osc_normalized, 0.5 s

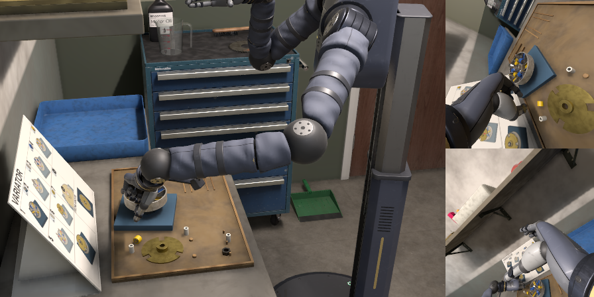R 426 53 1419, 21 97 -11, 96 -19 19, 96, tips 15 -12 123, 21 106 124, 4 106 125, -13 107 122, -28 104 102. L 553 454 993, 35 8 -93, -25 97 -1, 8, tips 15 -31 124, 15 -63 125, 6 -44 68, -10 -41 61, -22 -40 55. Camera 218 1548 1769, 10 -88 -47, -99 -11 0

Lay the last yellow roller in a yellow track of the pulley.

[0.000, 0.000, 0.000, 0.000, 0.000, 0.000, -1.00, 0.000, 0.000, 0.000, 0.000, 0.000, 0.000, 0.000, 0.000, 0.000, 0.000, 0.000, 0.000, 0.000, 0.000, 0.000, 0.038, 0.252, -0.179, 0.101, -0.217, 0.389, 0.83, -0.001, 0.007, 0.006, 0.000, 0.000, 0.000, -0.001, 0.011, 0.025, 0.001, 0.003, 0.016, 0.005, 0.011, 0.016]
